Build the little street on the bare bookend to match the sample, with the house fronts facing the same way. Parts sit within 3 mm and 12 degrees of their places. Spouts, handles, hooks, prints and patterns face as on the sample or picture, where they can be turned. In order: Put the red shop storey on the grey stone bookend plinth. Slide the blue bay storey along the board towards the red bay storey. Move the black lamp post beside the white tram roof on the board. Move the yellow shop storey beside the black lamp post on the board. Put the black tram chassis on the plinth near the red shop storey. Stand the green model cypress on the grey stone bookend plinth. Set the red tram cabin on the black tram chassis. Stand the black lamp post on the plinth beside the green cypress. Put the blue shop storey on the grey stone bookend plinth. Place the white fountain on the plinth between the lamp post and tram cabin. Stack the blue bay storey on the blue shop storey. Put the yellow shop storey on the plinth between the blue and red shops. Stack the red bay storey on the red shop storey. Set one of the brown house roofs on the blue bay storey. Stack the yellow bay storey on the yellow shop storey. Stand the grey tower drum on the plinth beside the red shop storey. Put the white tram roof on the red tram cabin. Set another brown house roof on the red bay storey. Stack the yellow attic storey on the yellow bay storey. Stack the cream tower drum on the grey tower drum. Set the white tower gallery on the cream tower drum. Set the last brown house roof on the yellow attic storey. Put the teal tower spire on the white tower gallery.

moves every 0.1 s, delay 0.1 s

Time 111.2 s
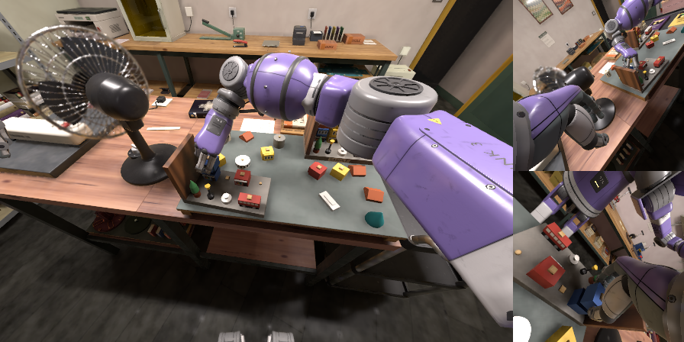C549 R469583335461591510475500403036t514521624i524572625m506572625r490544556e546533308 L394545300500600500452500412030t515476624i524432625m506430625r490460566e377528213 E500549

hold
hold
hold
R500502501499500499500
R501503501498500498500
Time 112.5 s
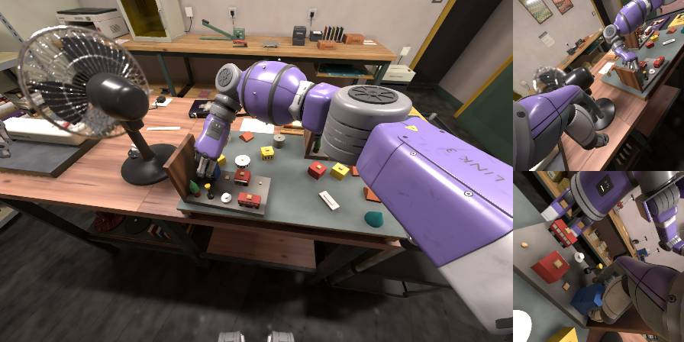C549 R468587335461592507480499402036t513520624i524571625m506571625r490544556e539535307 L394545300500600500452500412030t515476624i524432625m506430625r490460566e377528214 E500549

hold
R500505501t504525494i498489498m500488497
R500502501t501508499i499496499m500496499
R499501501t500499500i500501500m500501500
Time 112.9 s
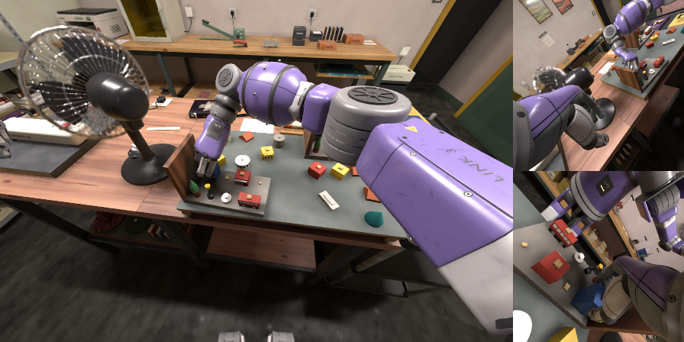C549 R468587335461592507480499402036t513520624i523571625m506571625r490544556e539535307 L394545300500600500452500412030t515476624i524432625m506430625r490460566e377528214 E500549

R499501501t500499500
Rt500498500i500501500m500501500
Rt500498500i500502500m500502500
R500500501t500495500i500506500m500505500r500499501
R500498501t501495500i500508500m500507500r500498505
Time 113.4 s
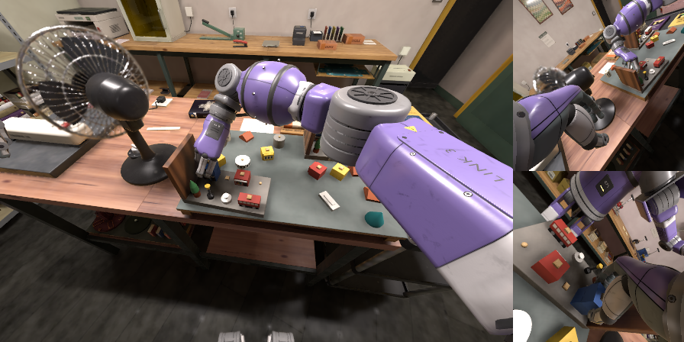C549 R468587335462592507480499402043t513517624i524574625m506575625r490544556e539535307 L394545299500600500452500412030t515476624i524432625m506430625r490460566e377528213 E500549

R500495500t502497500i500505500m500505500r500499505
R500492499r500499505
R500488500r500499505
R501486500t501502500r500498505
